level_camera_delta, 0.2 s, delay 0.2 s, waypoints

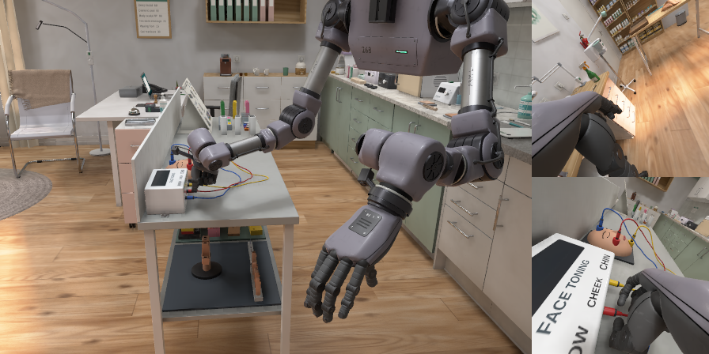R -229 519 1348, -22 98 -2, 16 6 99, 8, tips 16 30 109, 22 63 110, 5 43 74, -11 40 66, -27 37 59. L 122 375 555, 0 100 0, 84 0 55, 96, tips 15 12 123, 26 -105 124, 5 -106 125, -16 -106 122, -40 -102 103. Base. Camera 559, 0 33 94, 100 -1 0

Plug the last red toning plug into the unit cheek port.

R543442493500499500501t500500500i500500500m500500500r500500500l499500500 L500500500
